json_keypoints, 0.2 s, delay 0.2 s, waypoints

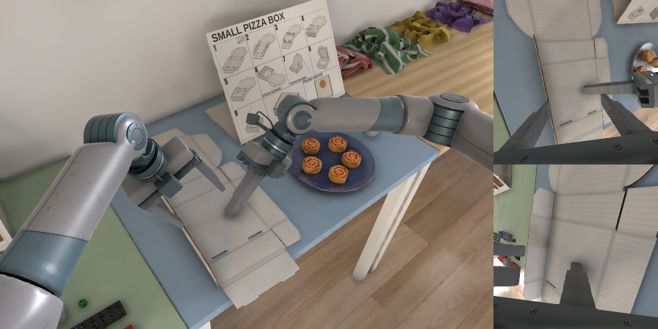R 647 61 756, 1 65 -76, 0 -76 -65, 0. L 653 140 833, -3 -45 -89, -6 -89 45, 100. Base. Camera 219 349 1421, 56 -43 -71, -60 -80 1
{"right": {"points": [646.1, -17.8, 847.3, 647.2, 68.1, 762.9, 647.2, 53.0, 749.9]}, "left": {"points": [656.0, 193.0, 939.9, 649.5, 85.8, 859.4, 656.2, 193.2, 805.7]}, "base": [0.0, 0.0, 0.000]}

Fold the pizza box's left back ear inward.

{"right": {"points": [645.6, -13.8, 837.6, 645.5, 70.3, 751.5, 645.4, 54.9, 738.7]}, "left": {"points": [658.8, 208.0, 947.7, 652.4, 110.5, 855.7, 659.2, 222.9, 814.4]}, "base": [0.0, 0.2, 0.001]}
